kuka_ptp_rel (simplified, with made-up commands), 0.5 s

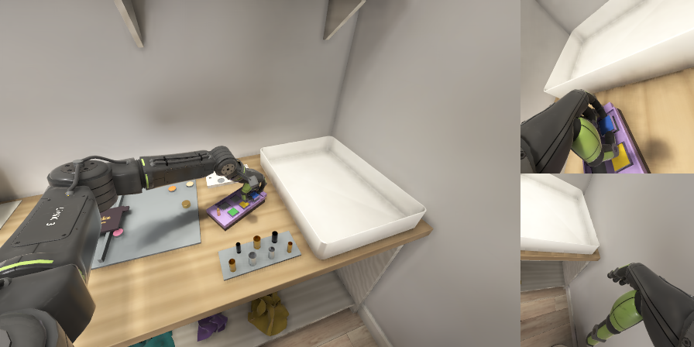R joints 88 82 -59 133 -99 88 -130, 379 -304 242, 0 0 -100, 100 0 0, 96, tips 15 -12 123, 21 106 124, 4 106 125, -13 107 122, -28 104 102. L joints 80 51 -92 84 74 -44 17, 590 262 23, -2 1 -100, -93 36 2, 13, tips 17 -27 107, 17 -66 108, 7 -45 63, -10 -43 56, -22 -42 51. Torso joints 341. Base. Camera 102 33 543, 73 31 -61, 39 -92 0

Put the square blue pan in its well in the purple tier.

L: PTP_REL {A1 0.01, A2 0.01, A3 0.01, A4 0.07, A5 -0.05, A6 -0.02, A7 0.08}
L: GRIP(18.9)
L: SET_thumb({thumb_x 0.0, thumb_y 8.2, thumb_z 1.6})
L: SET_index({index_x -1.2, index_y -10.2, index_z 2.0})
